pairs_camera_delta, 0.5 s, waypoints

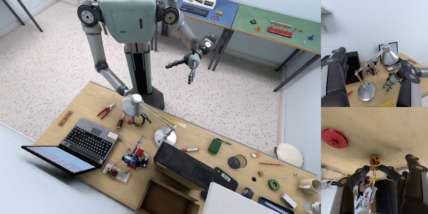R -156 129 1102, 20 84 50, 91 -34 22, 21, tips 0 -21 145, 23 78 145, 0 18 146, -23 78 145. L 98 -182 764, -67 67 -31, -73 -54 42, 126, tips 0 76 145, 23 -74 147, 0 -74 147, -23 -74 147. Base. Camera 1073, 3 -48 -88

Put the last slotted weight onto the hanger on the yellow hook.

R: position x=-6 y=+64 z=-31 rotation rx=+0.3 ry=-8.8 rz=-16.2 grip=-14 thumb thumb_x=+0 thumb_y=+8 thumb_z=-3 index index_x=+0 index_y=+0 index_z=+0 middle middle_x=+0 middle_y=-12 middle_z=-5 ring ring_x=+0 ring_y=+0 ring_z=+0 | L: position x=+0 y=+0 z=+0 rotation rx=+0.0 ry=+0.1 rz=+0.0 | base forward=+0 left=+0 turn_left=+0.0
